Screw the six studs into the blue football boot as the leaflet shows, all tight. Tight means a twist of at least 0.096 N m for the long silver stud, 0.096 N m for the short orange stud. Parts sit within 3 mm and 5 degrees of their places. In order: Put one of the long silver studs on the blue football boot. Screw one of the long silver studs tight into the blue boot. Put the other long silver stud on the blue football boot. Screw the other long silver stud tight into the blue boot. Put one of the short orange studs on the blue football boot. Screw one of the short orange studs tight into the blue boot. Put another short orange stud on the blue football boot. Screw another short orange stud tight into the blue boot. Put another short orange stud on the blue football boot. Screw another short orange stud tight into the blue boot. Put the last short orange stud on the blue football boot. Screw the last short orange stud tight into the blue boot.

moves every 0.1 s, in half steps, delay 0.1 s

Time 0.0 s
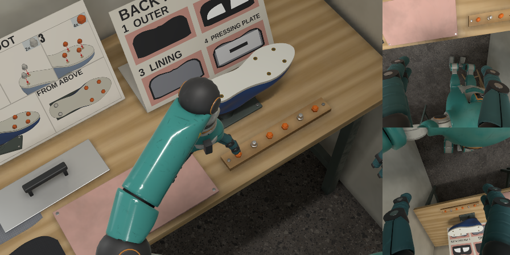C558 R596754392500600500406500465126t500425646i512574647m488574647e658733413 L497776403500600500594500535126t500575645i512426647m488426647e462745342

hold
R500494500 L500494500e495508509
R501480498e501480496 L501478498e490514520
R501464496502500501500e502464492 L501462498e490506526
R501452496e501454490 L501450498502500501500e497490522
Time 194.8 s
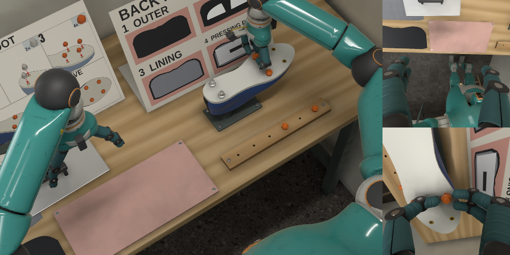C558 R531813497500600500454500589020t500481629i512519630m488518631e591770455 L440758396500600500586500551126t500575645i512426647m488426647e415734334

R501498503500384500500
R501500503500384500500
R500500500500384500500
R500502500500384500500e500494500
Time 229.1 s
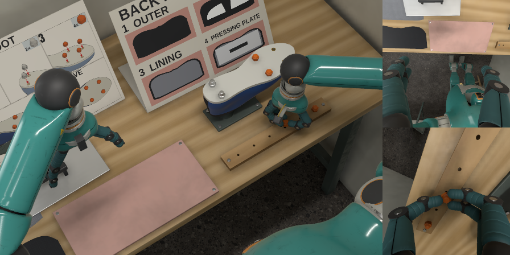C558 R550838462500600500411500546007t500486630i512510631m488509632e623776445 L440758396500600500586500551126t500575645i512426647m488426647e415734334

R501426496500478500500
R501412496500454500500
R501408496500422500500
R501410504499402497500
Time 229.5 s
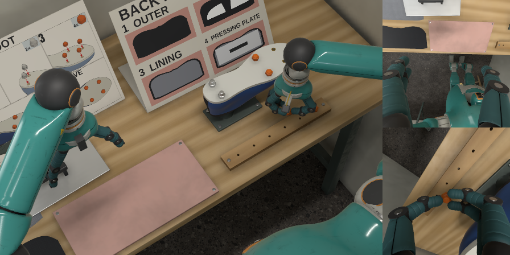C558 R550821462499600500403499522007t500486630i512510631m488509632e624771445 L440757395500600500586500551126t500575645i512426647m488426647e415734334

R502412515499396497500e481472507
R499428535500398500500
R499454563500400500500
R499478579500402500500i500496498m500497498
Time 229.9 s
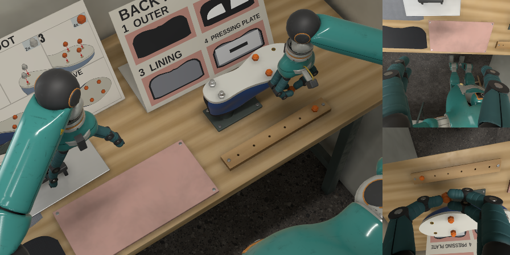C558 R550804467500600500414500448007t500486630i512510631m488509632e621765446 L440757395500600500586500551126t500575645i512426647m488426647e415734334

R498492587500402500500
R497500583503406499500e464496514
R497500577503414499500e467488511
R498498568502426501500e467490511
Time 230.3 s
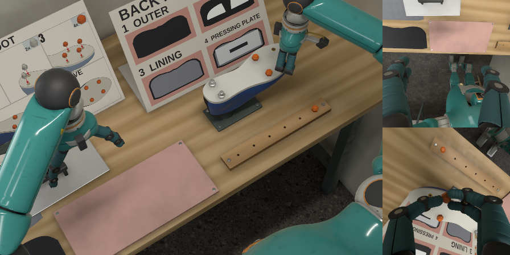C558 R550803483500600499461499408007t500486630i512510631m488509632e613766450 L440758396500600500586500551126t500575645i512426647m488426647e415734334

R500502548502448501500e474498509
R500500527502468501500e486498504
R500500513t500502499i500497498
R499502502503496499500
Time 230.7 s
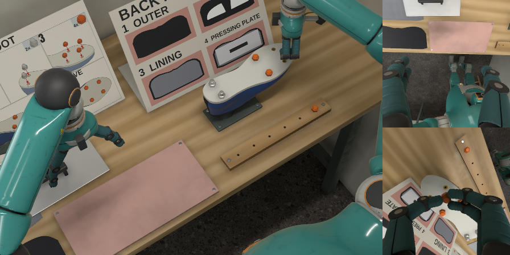C558 R550802494500600499502499400007t500486630i512510631m488509632e608765451 L440757396500600500586500551126t500575645i512426647m488426647e415734334

R500500500
hold
hold
R500514500
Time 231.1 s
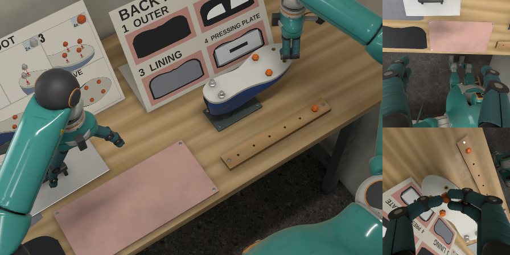C558 R550802494501600500504500400007t500485630i512510631m488509632e607765451 L440758396500600500586500551126t500575645i512426647m488426647e415734334

R498528499
R498534499
R500532500
R500524500
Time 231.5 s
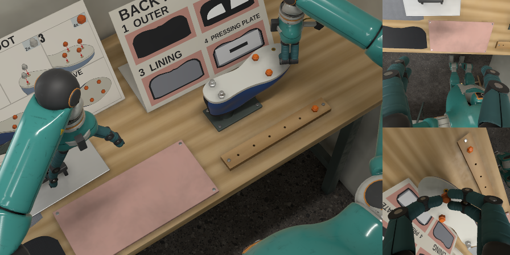C558 R550807494501600500504500400007t500485630i512510631m488509632e608767451 L440758396500600500586500551126t500575645i512426647m488426647e415734334

R500518500
R500514500
R500510500
R500508500
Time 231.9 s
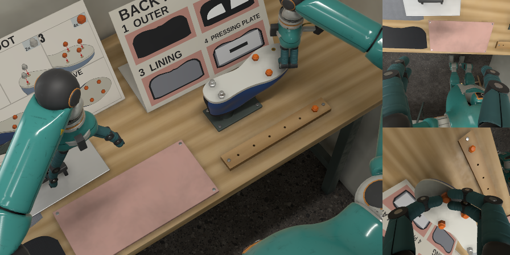C558 R550812494501600500504500400007t500485630i512510631m488509632e609769451 L440758396500600500586500551126t500575645i512426647m488426647e415734334

R500506500
R500504500
hold
Rt500503498m500498499
hold
R502504501500508500500t500504498i500496498m500496499
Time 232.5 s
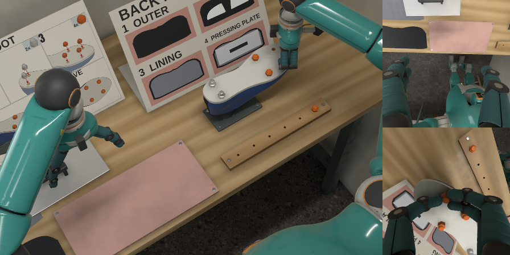C558 R550813494500600500504500400007t500485630i512510631m488509631e609769451 L440758395500600500586500551126t500575645i512426647m488426647e415734334

R500504500500546500500t500506497i500495497m500495498
R499504502500588500500
R499504502499606502500
R499504502499612502500e500496500
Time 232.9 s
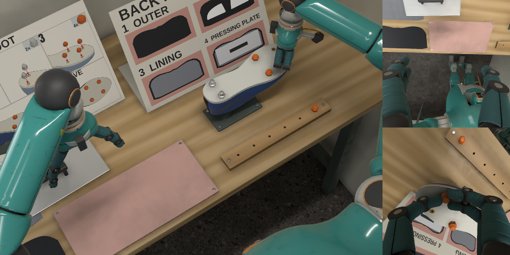C558 R550813494500600500461500408007t500485630i512510631m488509631e609770451 L440758395500600500586500551126t500575645i512426647m488426647e415734334

R499504502498612499500
R499504502498612499500
R499504502500610500500
R499504502500612500500
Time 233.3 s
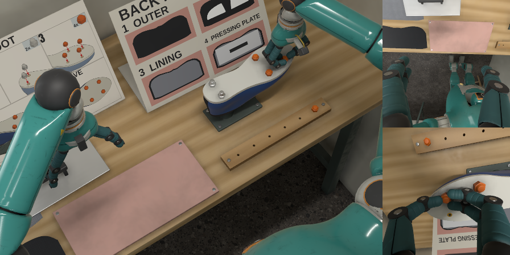C558 R550813494500600500406500466007t500485629i512510631m488509631e609770451 L440758395500600500586500551126t500575645i512426647m488426647e415734334

R499504502500612500500e500496500
R499504502500610500500
R501504503499612502500
R501504503497612501500
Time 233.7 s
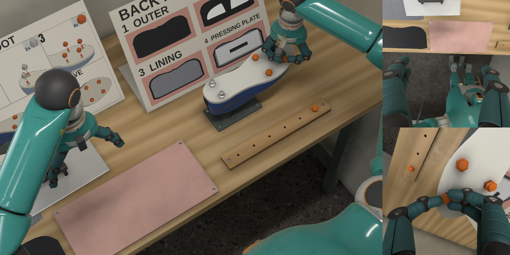C558 R550813494500600501411500546007t500485629i512510631m488509631e609769451 L440758395500600500586500551126t500575645i512426647m488426647e415734334

R501504503498612499500
R501504503500612500500
R501504503500610500500e503496499
R501504503500612500500
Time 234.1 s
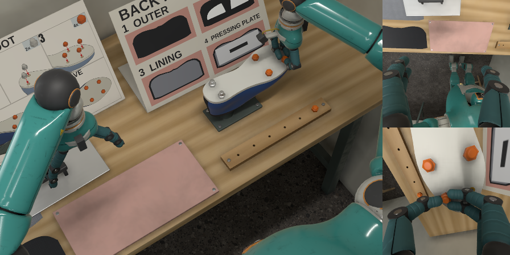C558 R550813495500600500475500597007t500485629i512510631m488509631e609770451 L440757395500600500586500551126t500575645i512426647m488426647e415734334

R501504503500612500500
R502504501499612502500
R502504501499612502500
R500504500498612499500e497496501
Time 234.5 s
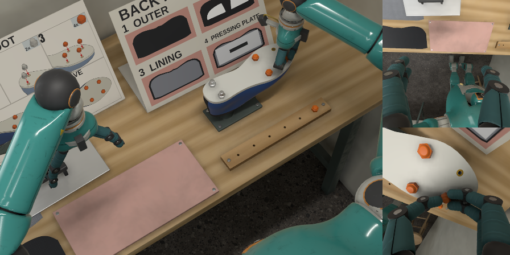C558 R550813494499600501554500584007t500485629i512510631m488509631e610770451 L440758395500600500586500551126t500575645i512426647m488426647e415734334

R500504500498612499500
R500504500500612500500
R500504500500612500500
R500504500500604500500
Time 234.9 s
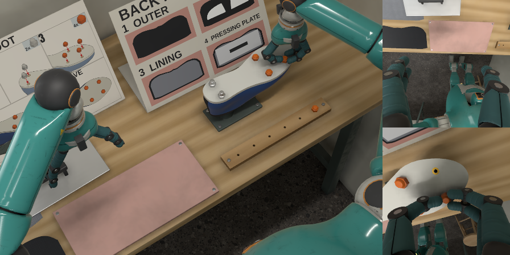C558 R550813494500600500599500516007t500485629i512510631m488509631e610770451 L440757395500600500586500551126t500575645i512426647m488426647e415734334

R499504502500564500500
R499504502500524500500
hold
hold
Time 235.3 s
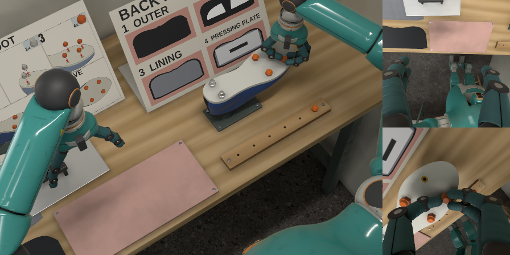C558 R550813494500600501597500477007t500485629i512510631m488509631e609770451 L440757395500600500586500551126t500575645i512426647m488426647e415734334

R499504502500498500500t500505498i500496498m500496499
R499504502500496500500t500502499i500499499m500499499
R499504502500490500500t500499500i500501500m500501500
R499502502500480500500t500498500i500502500m500502500
R499502502500444500500t500496500i500503500m500504500e500494500
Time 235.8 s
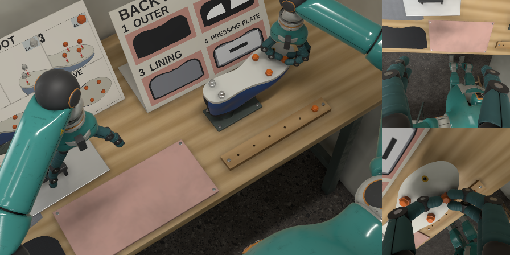C558 R550813494500600501598500480008t500485629i512510631m488509631e609770451 L440758395500600500586500551126t500575645i512426647m488426647e415734334

R499502502500406500500t500495500i500505500m500505500
R499500502500388500500i500507500m500510500
R500500500500384500500t500499500i500505500m500509500
R501500498500384500500m500505500
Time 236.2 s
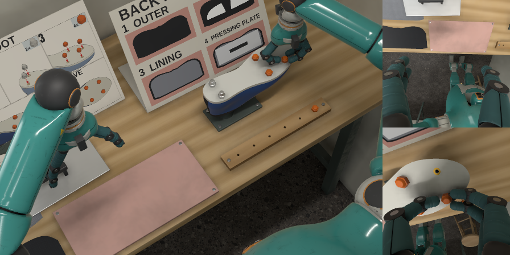C558 R550813495500600500592500539018t500480629i512515631m488515631e609770451 L440758395500600500586500551126t500575645i512426647m488426647e415734334

R501500498500386500500m500501500e503494499
R500500500500384500500m500498500
R502500501500384500500
R502502501501386498500m500499500
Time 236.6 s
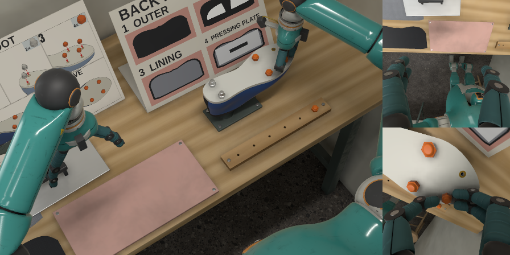C558 R550813494500600500539500592021t500480629i512518631m488520631e610769451 L440757396500600500586500551126t500575645i512426647m488426647e415734334

R500500500500386500500
R500500500500384500500e500496500
R502500501500384500500
R502498501500386500500
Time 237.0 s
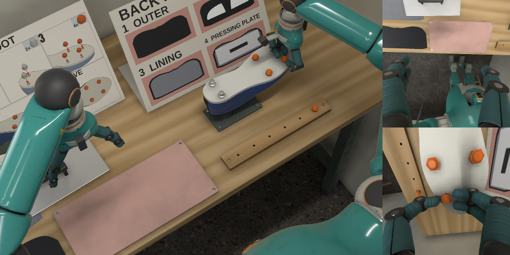C558 R550813494500600500446500584020t500480629i512518631m488518631e609770451 L440758396500600500586500551126t500575645i512426647m488426647e415734334

R500500500500384500500
R499500502502384501500
R499500502502386501500e500496500
R500502500500384500500
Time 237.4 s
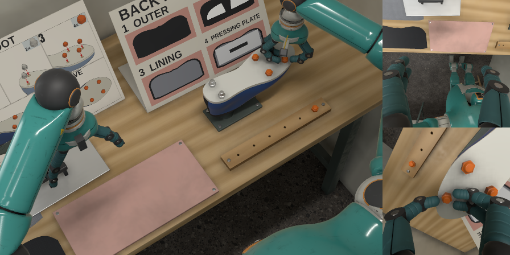C558 R550813494500600500403500524020t500480629i512518631m488518631e610770451 L440758396500600500586500551126t500575645i512426647m488426647e415734334

R500500500501384498500
R500502500501384498500
R499500502500384500500
R499500502500384500500e500494500
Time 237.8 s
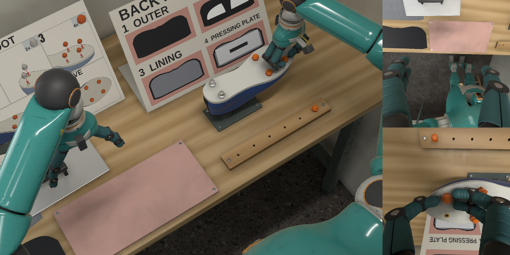C558 R550813495500600500426500433020t500480629i512518631m488518631e609770451 L440758396500600500586500551126t500575645i512426647m488426647e415734334

R498500499500384500500
R498498499500386500500
R500500500500394500500
R500500500500434500500
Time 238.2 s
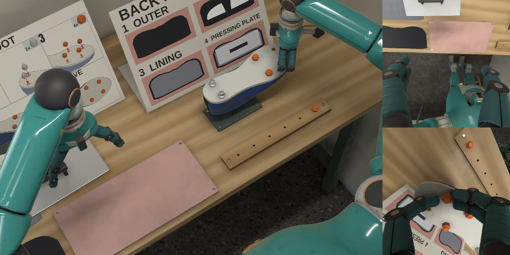C558 R550813495500600500503500400020t500480629i512518631m488518631e609770451 L440758395500600500586500551126t500575645i512426647m488426647e415734334

R500500500500476500500
hold
hold
R500500500502480501500t500504500i500496500m500496500
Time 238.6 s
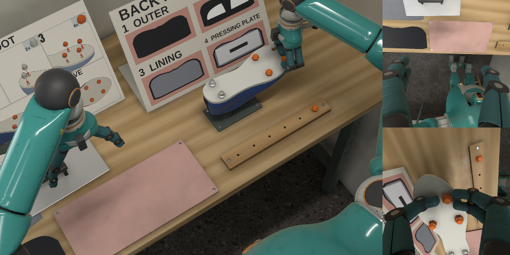C558 R550813495500600500533500405020t500480629i512518631m488518631e609770451 L440757396500600500586500551126t500575645i512426647m488426647e415734334

R498500499502460501500t500505500i500495500m500495500
R498500499500470500500i500495500m500495500
R500500500t500503500i500495500m500495500
Rt500503500i500495500m500495500
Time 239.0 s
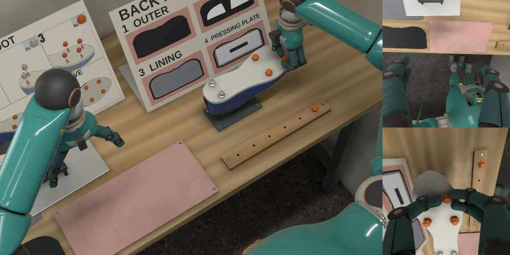C558 R550813495500600500550500413012t500485629i512514631m488514631e609770451 L440758396500600500586500551126t500575645i512426647m488426647e415734334

R500500500500504500500t500503500i500495500m500495500
Rt500498500i500500499m500494500
R500500500500506500500i500501499m500494499
R499502502500510500500m500493498
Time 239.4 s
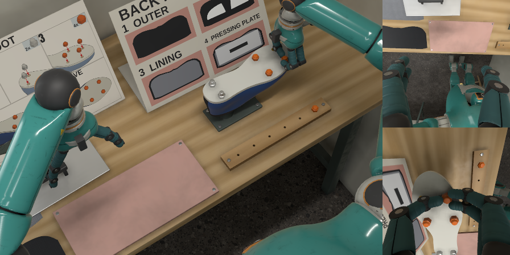C558 R550813495500600500549500413008t500486630i512511631m488511632e609770451 L440757395500600500586500551126t500575645i512426647m488426647e415734334

R499502502500522500500t500503498i500497499m500498497
R501502503500558500500t500506498i500495499m500497497e500494500
R501500503500592500500t500507497i500494498m500495496
R501500503500608500500
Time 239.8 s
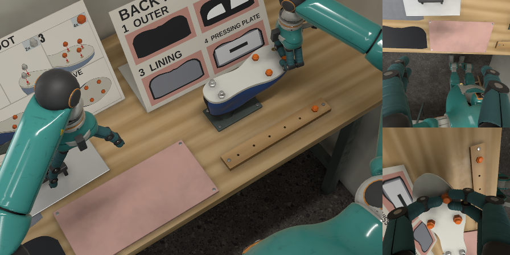C558 R550813494500600500536500407008t500485629i512511630m488510632e609770451 L440757395500600500586500551126t500575645i512426647m488426647e415734334

R501502503500612500500
R501502503500612500500
R500502500500610500500t500505498e500496500
R500502500500612500500
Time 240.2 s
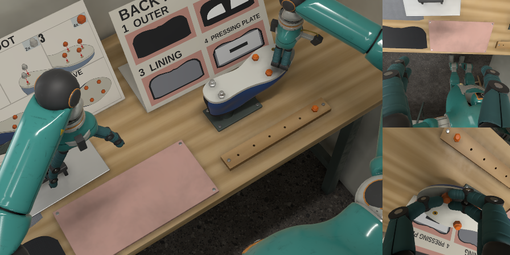C558 R550813495500600500459500409007t500486629i512511631m488510632e609770451 L440758395500600500586500551126t500575645i512426647m488426647e415734334

R500500500499612502500
R500500500499610502500
R500502500500610500500
R500502500498610499500e497496501
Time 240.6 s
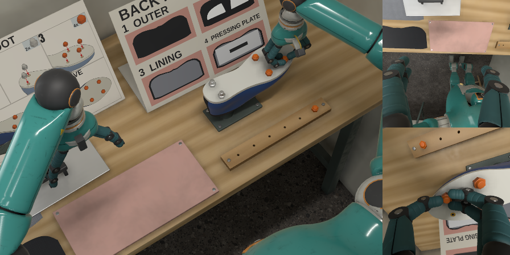C558 R550813494500600500402500479007t500486629i512511631m488510632e609770451 L440758396500600500586500551126t500575645i512426647m488426647e415734334

R500502500500610500500
R500500500500612500500
R500500500499610502500
R500502500499610502500
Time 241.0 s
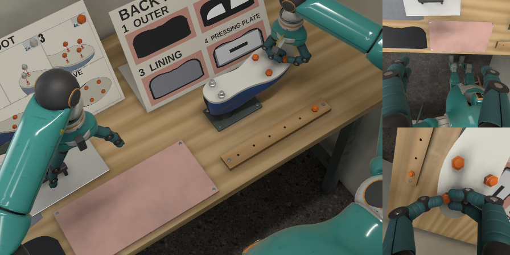C558 R550813494500600500419500558007t500486629i512511631m488510632e609770451 L440758395500600500586500551126t500575645i512426647m488426647e415734334

R498500499500612500500e500496500
R498500499500610500500
R497500501500610500500
R497500501500610500500
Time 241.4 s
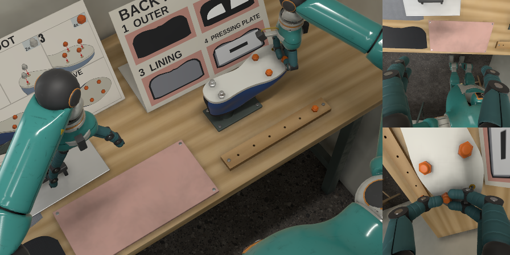C558 R550813494500600500487500599007t500486629i512511631m488510632e610769451 L440758396500600500586500551126t500575645i512426647m488426647e415734334

R497500501500610500500
R497500501500610500500e501496498
R497500501500610500500
R497500501499610502500
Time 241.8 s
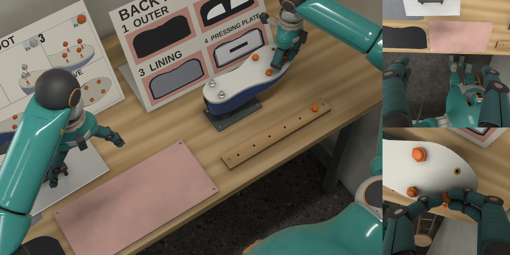C558 R550813494500600500565500576007t500486629i512511631m488510632e609770451 L440757395500600500586500551126t500575645i512426647m488426647e415734334

R497500501499610502500i500494496m500495497
R499500502500610500500
R499500504500602500500e497494501
R499500502500564500500
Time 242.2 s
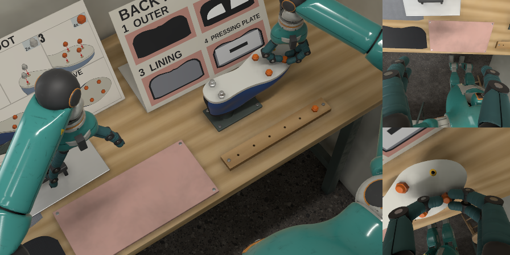C558 R550813494500600500599500514007t500486630i512511631m488510632e609770451 L440758396500600500586500551126t500575645i512426647m488426647e415734334

R499500502500524500500
Rt500504498m500496498
Ri500494497
Rt500503498i500496497m500497498
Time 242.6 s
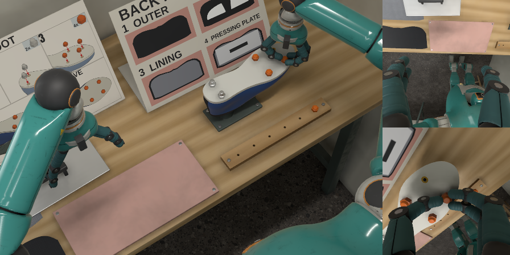C558 R550813494500600500597500475007t500486630i512511631m488510632e609769451 L440757395500600500586500551126t500575645i512426647m488426647e415734334

R499500502500496500500t500501499i500498499m500499499
R499500502500494500500t500499500i500501500m500501500
R499500502500492500500t500498500i500502500m500502500
R499502502500480500500t500496500i500504500m500504500
R499502502500442500500t500495500i500505500m500505500
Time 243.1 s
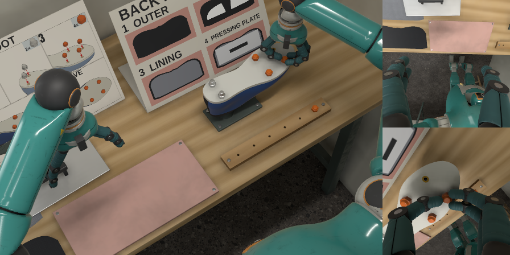C558 R549813494500600500598500479009t500485629i512512631m488511632e609769451 L440757395500600500586500551126t500575645i512426647m488426647e415734334

R502500501500406500500i500505500m500508499
R502500501500388500500m500507499
R501500498500384500500m500504499
R499500497500384500500m500501500e503494499
